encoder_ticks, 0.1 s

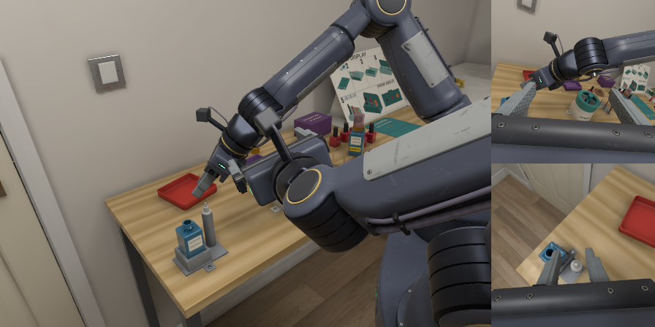R joints -25 41 11 95 112 -31 62, 564 57 174, 60 21 -77, 33 -94 0, 36. L joints 9 -15 -4 139 84 51 68, 368 122 323, 63 -76 -16, -70 -65 30, 110. Torso joints 502. Base. Camera 162 572 564, 43 -77 -47, -89 -45 -7
1767,2515,2175,3127,3318,1692,2754,36,2156,1879,2008,3633,3002,2630,2820,110,502,0,0,2048

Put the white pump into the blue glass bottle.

1751,2542,2130,3153,3249,1742,2836,36,2156,1879,2008,3633,3002,2630,2820,110,502,0,0,2048
